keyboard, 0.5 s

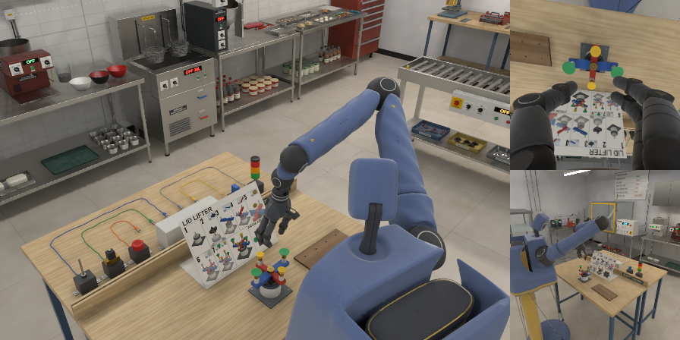R 62 1066 1243, -9 99 6, -68 -2 -73, 60, tips 0 -42 177, 15 40 178, -15 40 178. Base. Camera 1372, 0 53 85, 100 1 0

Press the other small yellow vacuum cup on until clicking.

> a8 r11 w9 i1 j1
